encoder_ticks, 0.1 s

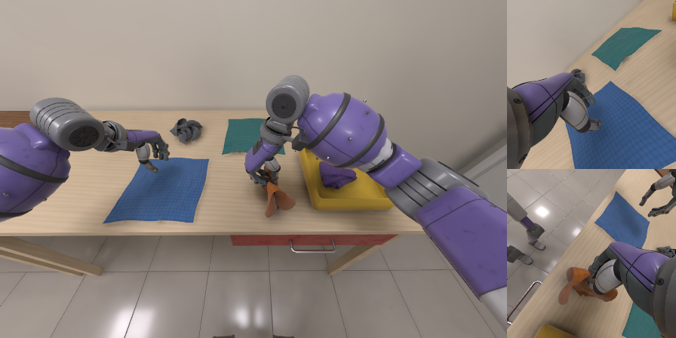R joints 90 24 -58 102 73 -101 -23, 454 -46 929, 0 -41 -91, -1 91 -41, 0, tips 16 42 122, 22 56 124, 5 57 124, -13 53 122. L joints 62 62 -30 115 54 -73 28, 520 279 934, 1 0 -100, -99 17 -1, 34, tips 15 -22 124, 21 -71 125, 4 -72 125, -12 -72 122. Torso joints 412. Base. Head 0 48. Camera 172 0 1291, 67 0 -74, 0 -100 0
3068,2326,1383,3212,2878,904,1790,0,16,42,122,22,56,124,5,57,124,-13,53,122,2755,2749,1705,3357,2666,1216,2369,34,15,-22,124,21,-71,125,4,-72,125,-12,-72,122,412,0,0,2048,2049,2594

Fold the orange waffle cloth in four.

3068,2296,1364,3195,2858,906,1802,0,16,51,119,21,49,121,4,54,123,-13,54,122,2755,2750,1706,3356,2666,1217,2368,34,15,-22,124,21,-71,125,4,-72,125,-12,-71,122,412,0,0,2048,2049,2594
